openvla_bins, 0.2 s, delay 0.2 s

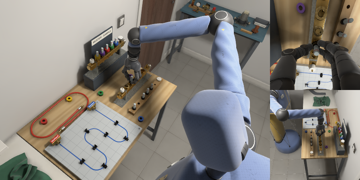R -27 -74 1380, -8 66 75, 87 41 -27, 13, tips 0 -18 176, 15 17 177, -15 19 178. Camera 1118, 9 -66 -75

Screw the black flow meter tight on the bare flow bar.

129 128 129 122 178 182 1 128 128 128 128 128 128 128 128 128
